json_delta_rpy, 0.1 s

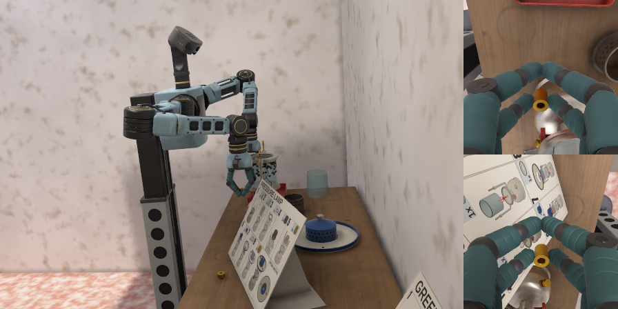R 271 -383 1000, -1 1 -100, -100 9 1, 0, tips 18 -6 130, 19 7 130, -19 15 131, -19 -14 131. L 305 117 944, -1 1 -100, 100 -10 -1, 0, tips 19 7 130, 19 -6 130, -19 -14 131, -19 14 131. Base. Camera 342 -1699 1414, -7 97 -21, 99 5 -9

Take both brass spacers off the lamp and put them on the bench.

{"right": {"position": {"x": -5.5, "y": -16.5, "z": -17.5}}, "left": {"position": {"x": -0.4, "y": 0.5, "z": -24.4}}}
